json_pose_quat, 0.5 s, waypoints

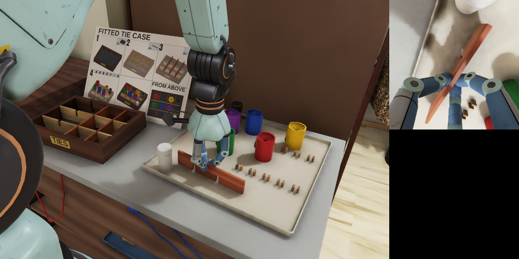R 437 -14 44, 0 0 -100, 99 -15 0, 1, tips 0 -11 146, 7 5 144, -4 5 145. Base. Camera -65 -249 488, 75 40 -53, 48 -88 1
{"arm": {"position": [0.437, -0.014, 0.044], "rotation": [0.001, 0.757, 0.653, -0.001], "gripper": 0.001, "thumb": [0.000, -0.011, 0.146], "index": [0.007, 0.005, 0.144], "middle": [-0.004, 0.005, 0.145]}, "base": [0.000, 0.000, 0.000]}

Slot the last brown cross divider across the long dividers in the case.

{"arm": {"position": [0.437, -0.014, 0.095], "gripper": 0.039, "thumb": [0.000, 0.020, 0.123], "index": [-0.025, -0.014, 0.112], "middle": [0.029, -0.017, 0.109]}}
